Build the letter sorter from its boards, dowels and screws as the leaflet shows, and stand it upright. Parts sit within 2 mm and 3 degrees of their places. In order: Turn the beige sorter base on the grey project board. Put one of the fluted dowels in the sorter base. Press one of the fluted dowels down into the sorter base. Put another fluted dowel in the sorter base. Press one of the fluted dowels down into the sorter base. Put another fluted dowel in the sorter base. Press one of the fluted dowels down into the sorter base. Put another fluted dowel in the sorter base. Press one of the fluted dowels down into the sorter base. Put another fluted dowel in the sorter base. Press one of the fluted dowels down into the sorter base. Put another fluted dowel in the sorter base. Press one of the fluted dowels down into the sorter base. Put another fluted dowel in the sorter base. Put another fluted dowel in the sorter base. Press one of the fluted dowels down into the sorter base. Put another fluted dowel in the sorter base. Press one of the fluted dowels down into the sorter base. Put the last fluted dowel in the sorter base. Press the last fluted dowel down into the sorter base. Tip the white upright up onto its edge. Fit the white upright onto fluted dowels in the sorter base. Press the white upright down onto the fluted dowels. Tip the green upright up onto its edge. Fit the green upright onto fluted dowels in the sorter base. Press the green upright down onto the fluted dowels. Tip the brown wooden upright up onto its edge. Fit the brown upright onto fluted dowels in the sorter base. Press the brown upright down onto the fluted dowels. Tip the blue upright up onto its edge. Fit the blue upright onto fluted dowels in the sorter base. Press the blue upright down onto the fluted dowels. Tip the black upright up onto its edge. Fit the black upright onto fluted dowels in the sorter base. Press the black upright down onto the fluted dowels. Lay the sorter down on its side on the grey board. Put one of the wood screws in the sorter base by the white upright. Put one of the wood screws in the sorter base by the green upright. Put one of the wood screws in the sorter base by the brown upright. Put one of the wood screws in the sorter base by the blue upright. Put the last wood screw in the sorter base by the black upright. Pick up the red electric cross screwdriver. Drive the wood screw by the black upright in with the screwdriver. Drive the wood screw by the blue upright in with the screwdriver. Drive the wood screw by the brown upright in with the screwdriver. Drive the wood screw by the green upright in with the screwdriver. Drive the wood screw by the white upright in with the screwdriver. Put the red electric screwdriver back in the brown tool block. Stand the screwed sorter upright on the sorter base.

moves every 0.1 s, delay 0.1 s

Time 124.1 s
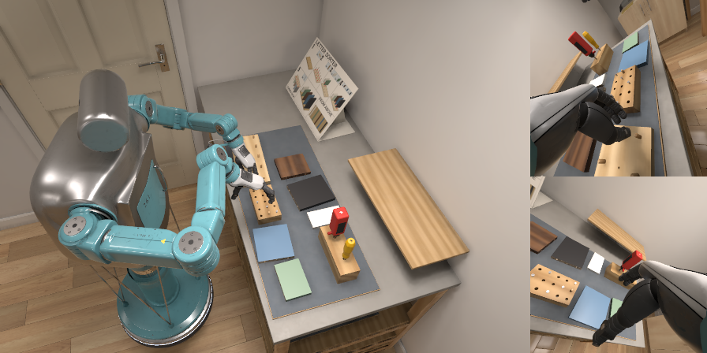C551 R485739423500600500600500496096t515488623i521606624m504606625e456692351 L477783483500600500423500564016t515469625i523438625m506438625e403757537

hold
L504499492
L509499483
L516498470
L522497461
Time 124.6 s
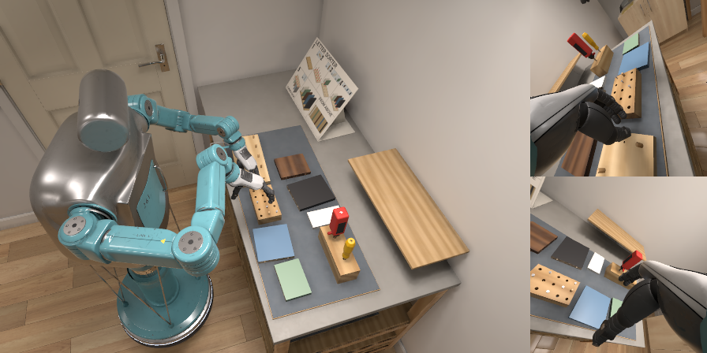C551 R485739424500600500600500496096t515488623i521606624m504606625e456692351 L479783479500600500423500564016t515469625i523438625m506438625e406759535

L525496455
L525496453
L525496452
L525496454
L522498460500500499500
